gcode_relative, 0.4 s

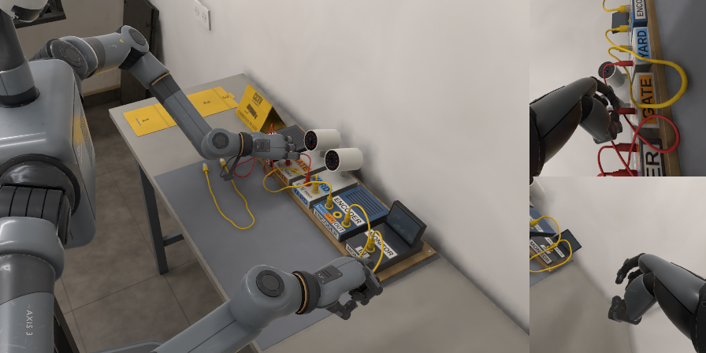R 557 -340 210, 57 -13 -81, 79 35 50, 13, tips 17 26 108, 26 66 109, 6 44 75, -13 40 67. L 617 249 73, 71 48 -51, -68 65 -34, 0, tips 16 -42 104, 25 -55 108, 6 -45 64, -14 -43 56. Base. Camera 251 -788 927, 21 73 -65, 97 -26 1

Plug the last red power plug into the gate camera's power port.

T1 G91 G1 X0.0 Y0.0 Z0.0 A0.0 B0.0 C0.0 S12.8
T2 G91 G1 X0.9 Y-2.8 Z10.0
